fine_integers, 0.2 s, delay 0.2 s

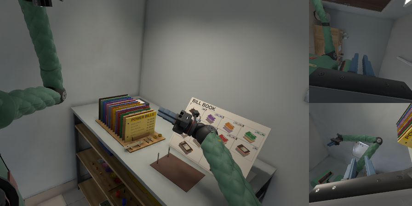R 687 58 283, -45 85 27, 41 47 -79, 25. L 367 280 690, 9 -100 0, -7 0 100, 14. Base. Camera 139 -436 605, 67 65 -36, 72 -68 10
68721,5797,28258,-11051,-6803,-1114,2533,36701,28035,69043,15699,87,1260,1387,0,0,0

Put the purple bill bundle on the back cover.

68681,5796,28283,-11047,-6806,-1117,2533,39839,27185,67698,16429,563,1448,1387,-3,-17,2
